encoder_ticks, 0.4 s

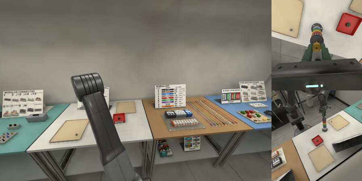R joints -33 43 51 0 86 -170, 611 278 1086, 0 0 -100, 39 -92 0, 24. Torso joints 455. Camera -77 -9 1528, 89 -11 -44, -12 -99 0
1675,2535,2628,2050,3027,112,24,455

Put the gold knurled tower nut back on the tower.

1676,2540,2637,2050,3013,114,0,455
